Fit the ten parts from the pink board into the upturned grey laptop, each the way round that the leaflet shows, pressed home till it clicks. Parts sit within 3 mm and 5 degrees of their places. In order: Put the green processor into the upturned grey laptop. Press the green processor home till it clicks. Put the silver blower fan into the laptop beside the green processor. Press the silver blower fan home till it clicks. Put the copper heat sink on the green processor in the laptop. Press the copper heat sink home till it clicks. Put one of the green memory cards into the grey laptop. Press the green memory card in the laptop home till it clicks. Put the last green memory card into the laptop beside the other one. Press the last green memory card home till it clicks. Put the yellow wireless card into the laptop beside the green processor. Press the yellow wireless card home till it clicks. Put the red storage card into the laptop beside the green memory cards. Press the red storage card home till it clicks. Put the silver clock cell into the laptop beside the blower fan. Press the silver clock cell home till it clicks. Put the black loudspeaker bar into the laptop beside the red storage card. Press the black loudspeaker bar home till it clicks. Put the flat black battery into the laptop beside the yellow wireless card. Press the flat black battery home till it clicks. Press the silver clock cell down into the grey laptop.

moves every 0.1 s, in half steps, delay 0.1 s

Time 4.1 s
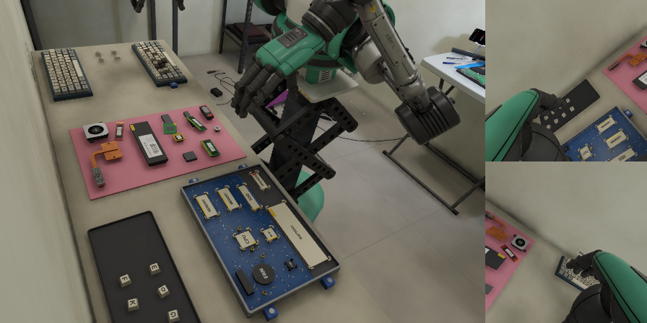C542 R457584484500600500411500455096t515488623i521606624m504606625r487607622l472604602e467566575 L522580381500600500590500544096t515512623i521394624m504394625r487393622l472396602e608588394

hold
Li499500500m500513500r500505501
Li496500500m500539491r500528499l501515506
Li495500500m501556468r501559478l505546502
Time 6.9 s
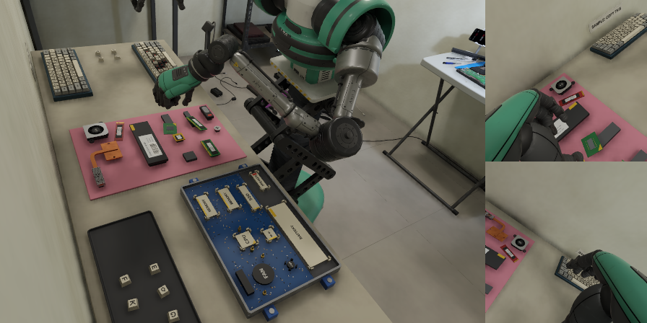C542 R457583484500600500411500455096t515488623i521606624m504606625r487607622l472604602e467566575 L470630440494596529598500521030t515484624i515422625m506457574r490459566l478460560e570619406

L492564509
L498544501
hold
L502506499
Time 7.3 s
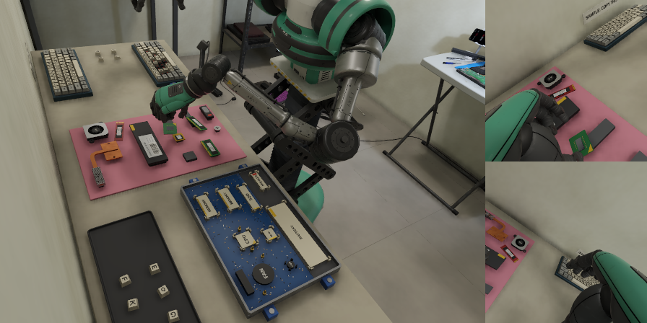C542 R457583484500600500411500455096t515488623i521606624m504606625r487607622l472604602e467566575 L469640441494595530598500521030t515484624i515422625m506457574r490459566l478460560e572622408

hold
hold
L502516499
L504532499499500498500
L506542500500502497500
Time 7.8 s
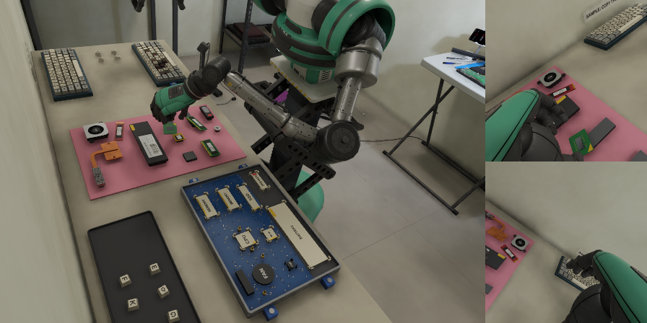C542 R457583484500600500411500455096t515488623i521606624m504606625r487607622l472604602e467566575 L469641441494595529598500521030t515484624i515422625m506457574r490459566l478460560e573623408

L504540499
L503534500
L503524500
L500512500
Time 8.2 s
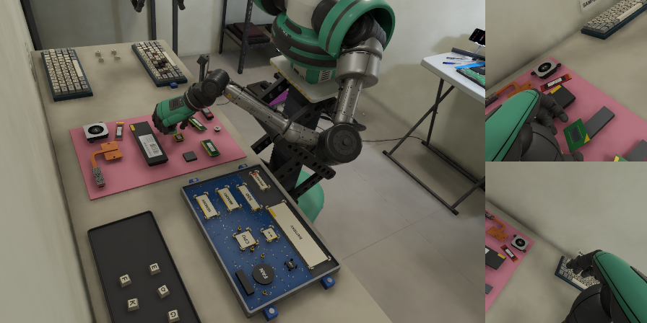C542 R457583484500600500411500455096t515488623i521606624m504606625r487607622l472604602e467566575 L470649441495595530598499520030t515484624i515422625m506457574r490459566l478460560e576625409

hold
hold
Lt500497500i500502500
Lt500491500i500508500
Lt500488500i500511500
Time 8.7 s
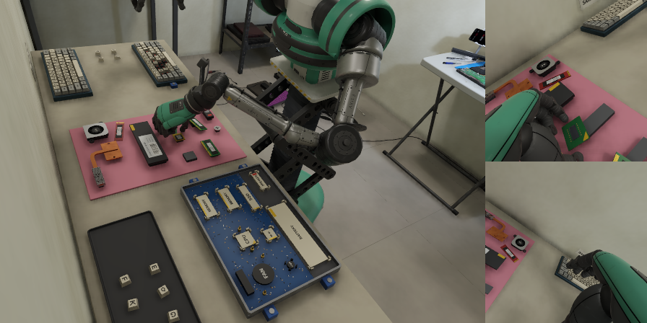C542 R457583484500600500411500455096t515488623i521606624m504606625r487607622l472604602e467566575 L470651441495595530598499520030t515485624i516422625m506457574r490459566l478460560e576625409

Lt499488500i499511500
Lt499488499i500511500m500500501
Lt500496499i501504499
L500502500t500495498i501506498m500500498r500500498l501500498
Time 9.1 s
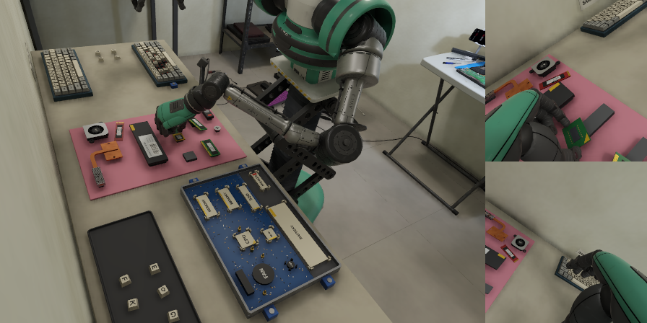C542 R457583484500600500411499455096t515488623i521606624m504606625r487607622l472604602e467566575 L470651441495595530598499520018t515476625i515431626m506457574r490459566l478460560e576625409

L500494500t501494498r500500497
L500478500t501489498i501509498m500500497l500500497
L500454500t500491499m500500498r500500498l500500498
L500432500t500494499i500505499m500500498r500500498l500500498
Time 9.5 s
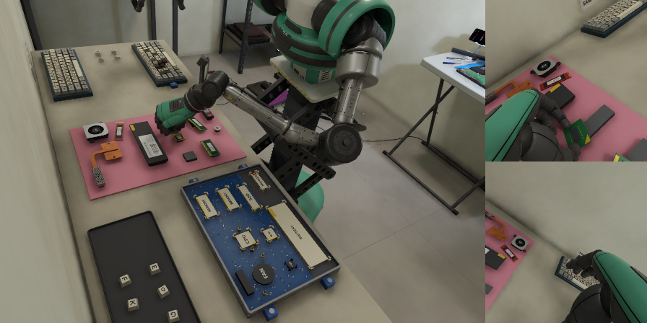C542 R457583484500600500411500455096t515488623i521606624m504606625r487607622l472604602e467566575 L470649441495595530598499520010t516471623i516436624m506457572r490459564l479460558e575625409

L500416500t500496499i500504499m500500498r500499498l500500498
L500414500t499501501i499498502m500500504r500500504l500501503
L498440501t499501502i499498502
L498474501t499500502i499499502l501500503
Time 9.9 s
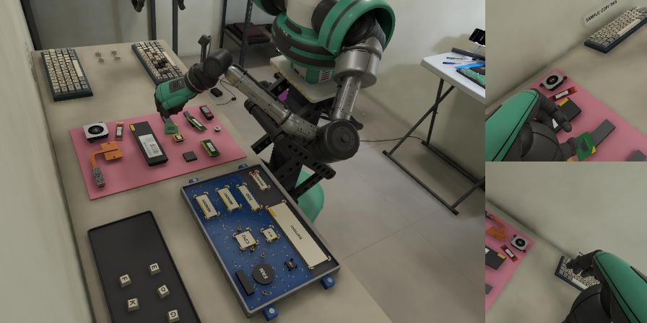C542 R457583484500600500411500455096t515488623i521606624m504606625r487607622l472604602e467566575 L470634441495595529598499520002t516465623i516440624m506457570r490459563l478461556e571621407

Lt500499500i500502500r500500501
Lt501489497i502512497m500499498r500500498l501499499
Lt500501500i500498500m500500498
Lt499512503i498485503m500500499l500500499
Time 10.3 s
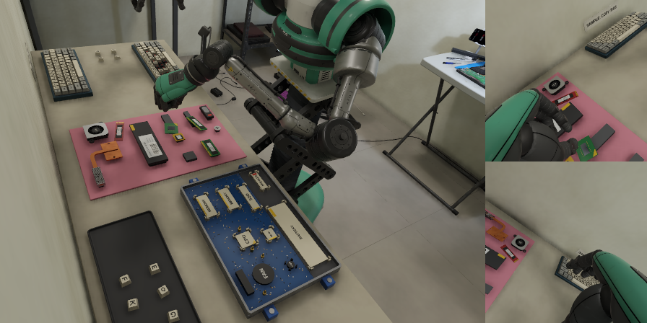C542 R457583484500600500411500455096t515488623i521606624m504606625r487607622l472604602e467566575 L470630441495595529598499520000t516461623i517445624m506456573r490459565l479460559e570620407

Lt499531504i498474504
Lt500536501i498464500m500500501r500500501
Lt501534497i500473498m500500502r500500502l500500501
Lt501523496i501479496
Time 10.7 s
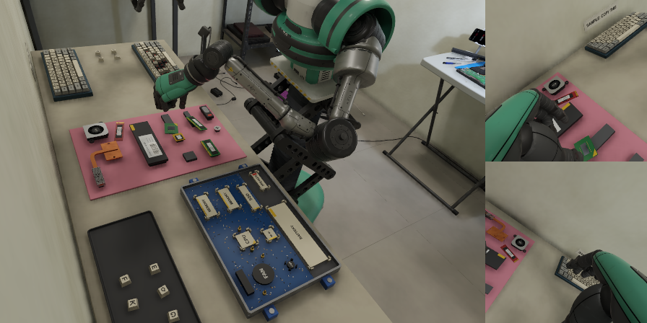C542 R457583484500600500411500455096t515488623i521606624m504606625r487607622l472604602e467566575 L470630441495595529598499520048t515496627i514409627m506457573r490460565l479461558e570620407

Ll500500501
Li501494498
hold
L501494502498500501500t500494501i500505501
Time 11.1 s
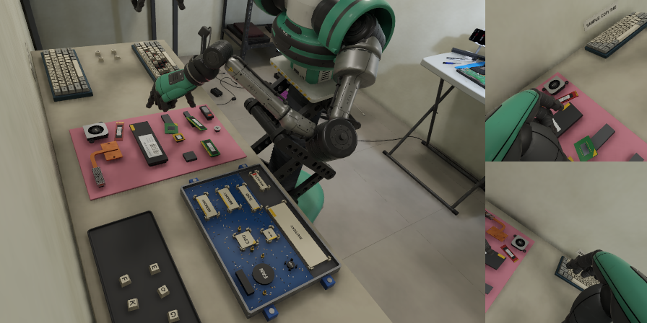C542 R457583484500600500411500455096t515488623i521606624m504606625r487607622l472604602e467566575 L470630441495595529598499520070t516512623i515397625m506457574r490460566l478461559e570620407

L500482503495498504500t499488501i499510500
L500486506491496505500t500486501i500510500
L498512510487494509500t500488496i500507498
L499540511487494509500t500489490i500508490
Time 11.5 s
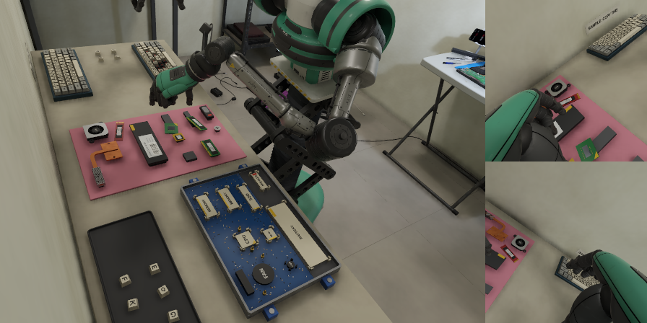C542 R457583484500600500411500455096t515488623i521606624m504606625r487607622l472604602e467566575 L469629442492596525598502522051t515499624i515409626m506457574r490460566l478461559e570620407

L501560507t501488483i501511482
L501562502t500490487i501510485
L502556499t499498497i500500499
L500538500t500495498i500503501m500500498r500500498l501500499
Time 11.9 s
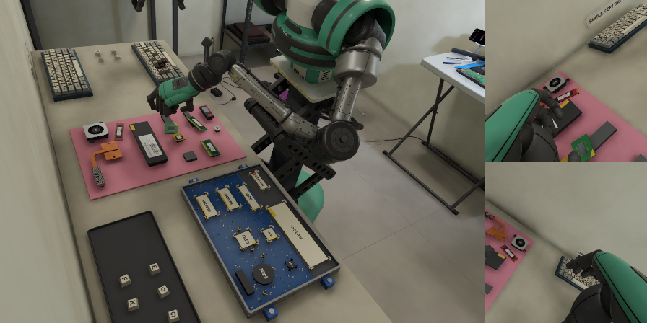C542 R457583484500600500411500455096t515488623i521606624m504606625r487607622l472604602e467566575 L469639443489597520597507524031t516485609i516422609m506457574r490460566l478461559e573623408

Lt500498497i500503497m500499500r500501500l501500500
Lt500498497i500502495m500500501r500500501
Lt500500499i500501498m500500501r500500501
L502500499
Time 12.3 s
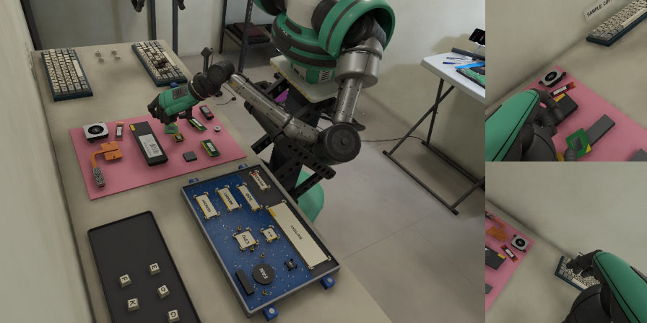C542 R457583484500600500411500455096t515488623i521606624m504606625r487607622l472604602e467566575 L469644443488597520597507523027t516482607i516424608m506456574r490460566l479461559e575625409

L503508500
L504522502
L506536500502502499500
L506540500
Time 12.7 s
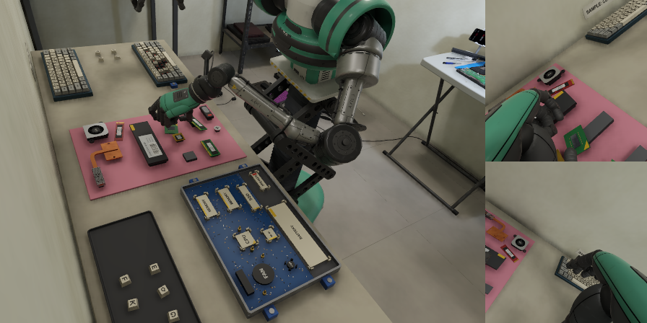C542 R457583484500600500411500455096t515488623i521606624m504606625r487607622l472604602e467566575 L470648443489597521597506523026t516482607i516425608m506456574r490460566l479461559e576626409

L504538502
L501528502
L501518502
hold
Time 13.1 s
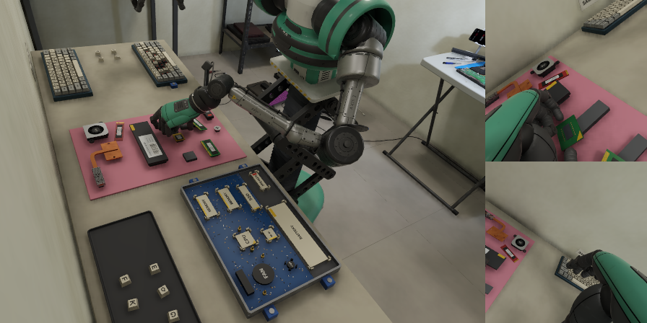C542 R457583484500600500411500455096t515488623i521606624m504606625r487607622l472604602e467566575 L470654443489597521597506523026t516482607i516425608m506456574r490460566l479461559e578627410

hold
hold
Lt501495500i501505500
L500500500499500498500
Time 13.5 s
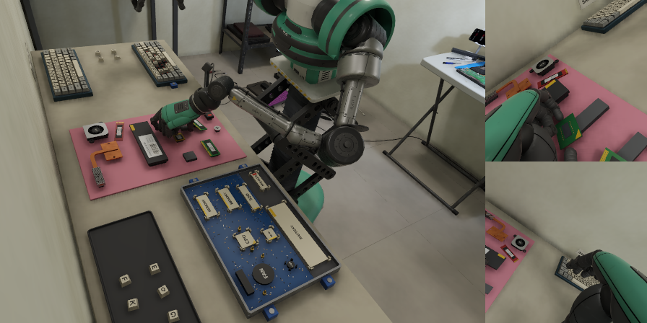C542 R457583484500600500411500455096t515488623i521606624m504606625r487607622l472604602e467566575 L470655443489597521597506523026t516482607i516425608m506456574r490460566l479461559e578627411

hold
hold
Lt499501499i500502499
Lt500499499i501504498m500500497r500500498l500500498
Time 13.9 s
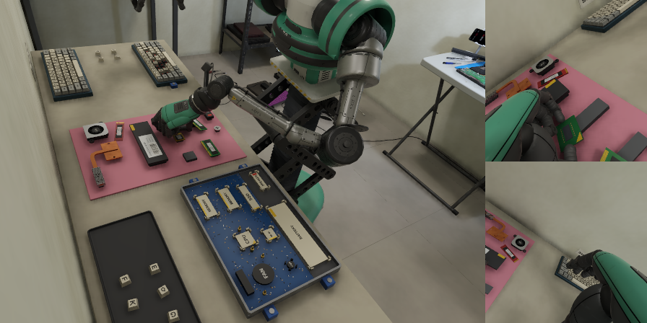C542 R457583484500600500411500455096t515488623i521606624m504606625r487607622l472604602e467566575 L470655443490597521597505523020t517478607i517430608m506456574r490460566l479461559e578627411

L500496500r500500497
L500490500t501496499i501505499m500500497r500500497l500500497
L500480500t500495499m500500497r500500497
L500470500t500495498i500507498m500500497r500500497l501500498
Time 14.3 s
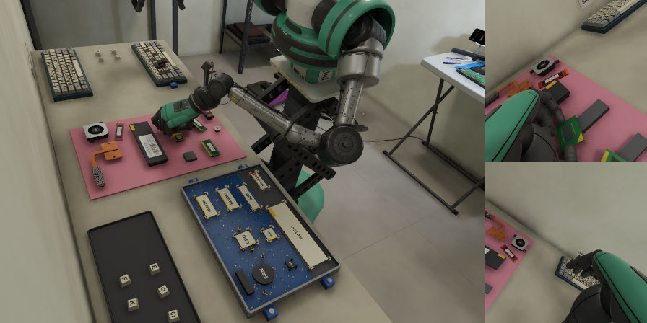C542 R457583484500600500411500455096t515488623i521606624m504606625r487607622l472604602e467566575 L470653443490597521597505523020t517478607i518430608m506456571r490460563l479461557e578627410

L500464500t500494498i501508498m500500497r500500497l501499498
L500464500m500500497r500500497l500499498
L500474500
L500488500i501508497m500500497r500499497l500500498
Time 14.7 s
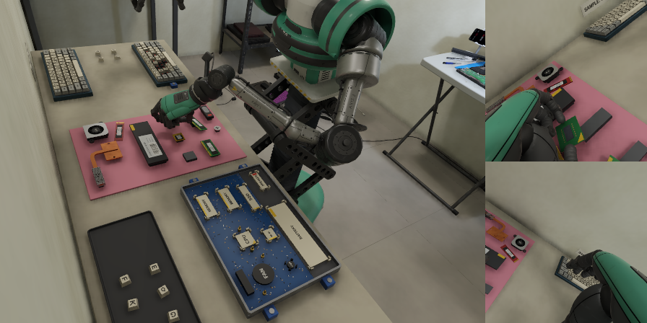C542 R457583484500600500411500455096t515488623i521606624m504606625r487607622l472604602e467566575 L470646443490597521597506523020t517478607i517430608m506456567r490460560l479460554e576625409

L500496500
Lm500500497l500499498
hold
L500492500500502500500m500499499r499499499
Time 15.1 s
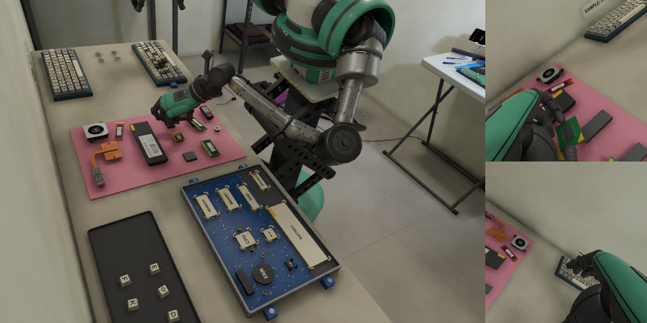C542 R457583484500600500411500455096t515488623i521606624m504606625r487607622l472604602e467566575 L470646443490597521597505523020t517478607i517431608m506456564r490459557l478459552e576625409

L498474501500504500500
L497466505497518500500
L494474511496538498500r500498499
L490488516493556498500
